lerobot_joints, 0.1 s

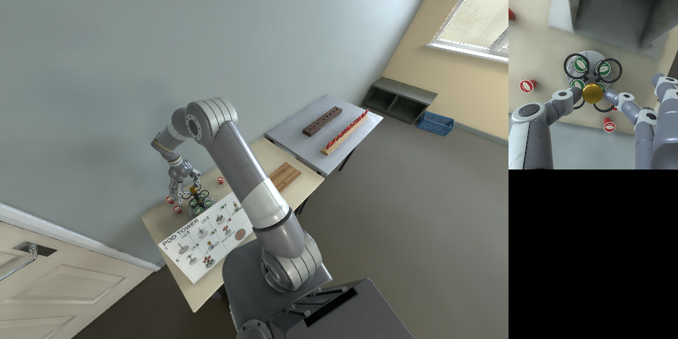R joints -12 49 17 86 -32 70 -107, 578 229 1064, -20 -7 -98, -49 87 4, 34, tips 0 -31 176, 30 95 176, 0 27 178, -30 94 176. Torso joints 956. Base. Camera 9 126 1819, 57 -26 -78, -41 -91 0
{"j1.pos": -11.8, "j2.pos": 48.7, "j3.pos": 16.9, "j4.pos": 85.8, "j5.pos": -32.4, "j6.pos": 70.4, "j7.pos": -106.9, "grip.pos": 22, "thumb_x.pos": 0.0, "thumb_y.pos": -30.5, "thumb_z.pos": 175.7, "index_x.pos": 30.3, "index_y.pos": 95.4, "index_z.pos": 176.3, "middle_x.pos": 0.0, "middle_y.pos": 26.9, "middle_z.pos": 177.8, "ring_x.pos": -30.3, "ring_y.pos": 94.4, "ring_z.pos": 175.7, "t1.pos": 956.3, "forward.pos": 0.0, "left.pos": 0.0, "turn_left.pos": 0.0}

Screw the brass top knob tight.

{"j1.pos": -11.8, "j2.pos": 48.8, "j3.pos": 16.9, "j4.pos": 85.8, "j5.pos": -32.5, "j6.pos": 70.3, "j7.pos": -106.8, "grip.pos": 27, "thumb_x.pos": 0.0, "thumb_y.pos": -32.9, "thumb_z.pos": 175.6, "index_x.pos": 30.3, "index_y.pos": 116.3, "index_z.pos": 163.3, "middle_x.pos": 0.0, "middle_y.pos": 30.9, "middle_z.pos": 177.7, "ring_x.pos": -30.3, "ring_y.pos": 114.8, "ring_z.pos": 164.3, "t1.pos": 956.3, "forward.pos": -0.1, "left.pos": 0.0, "turn_left.pos": 0.0}
